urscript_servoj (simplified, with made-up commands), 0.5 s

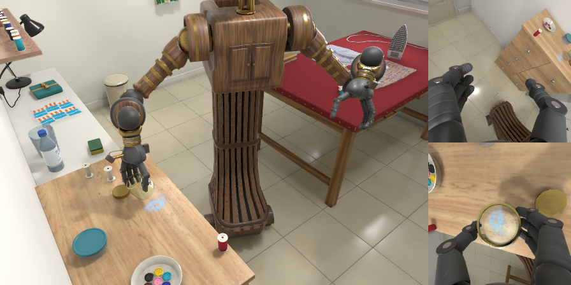R joints 16 52 100 -130 93 -27, 562 -502 102, 33 -2 -95, -78 -57 -26, 67, tips 0 -43 145, 23 36 146, 0 41 147, -23 38 147. L joints 25 41 125 -113 95 -70, 548 255 254, 50 -46 -73, -37 -88 30, 96, tips 0 58 145, 23 -56 147, 0 -56 147, -23 -56 147. Torso joints 855. Camera 1425 -357 895, -79 12 -60, 17 99 -3
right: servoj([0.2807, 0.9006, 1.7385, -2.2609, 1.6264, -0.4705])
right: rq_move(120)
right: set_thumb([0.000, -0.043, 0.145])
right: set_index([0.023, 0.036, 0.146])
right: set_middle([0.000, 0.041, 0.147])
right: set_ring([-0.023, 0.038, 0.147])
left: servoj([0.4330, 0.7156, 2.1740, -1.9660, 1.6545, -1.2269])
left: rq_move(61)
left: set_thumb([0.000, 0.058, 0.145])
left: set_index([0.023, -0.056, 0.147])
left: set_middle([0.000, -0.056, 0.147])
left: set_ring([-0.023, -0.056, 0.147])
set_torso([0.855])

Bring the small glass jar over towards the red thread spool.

right: servoj([0.3474, 0.6748, 1.7544, -2.2632, 1.5679, -0.6778])
right: rq_move(149)
right: set_thumb([0.000, -0.010, 0.136])
right: set_index([0.023, 0.018, 0.143])
right: set_middle([0.000, 0.018, 0.143])
right: set_ring([-0.023, 0.020, 0.144])
left: servoj([0.5129, 0.3688, 1.9987, -2.1499, 1.7417, -1.7221])
left: set_thumb([0.000, 0.058, 0.144])
left: set_index([0.023, -0.056, 0.146])
left: set_middle([0.000, -0.056, 0.146])
left: set_ring([-0.023, -0.056, 0.146])
